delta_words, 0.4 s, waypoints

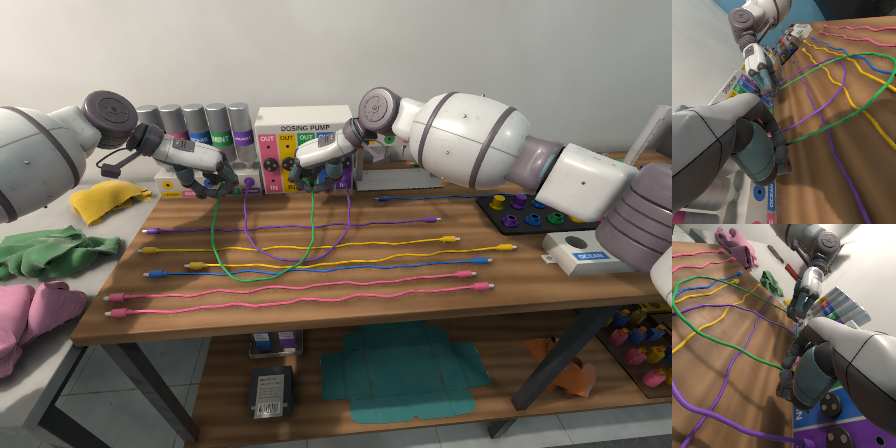R -58 397 637, -18 96 22, -98 -19 0, 0, tips 24 48 134, 27 67 136, 9 54 88. L -274 397 618, 13 96 26, -97 18 -17, 0, tips 24 -48 134, 27 -67 136, 9 -55 88. Base. Head -5 38. Camera 1248, 0 62 79, 100 0 0

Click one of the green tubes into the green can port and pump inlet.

R left 8 down 14 away 16 tipnear 3 cw 2 tipright 5t501504497i501497499m500500500 L right 4 down 14 away 17 tipnear 3 ccw 2 tipleft 5t501495498i501505498m500500500 B500500500 E500500
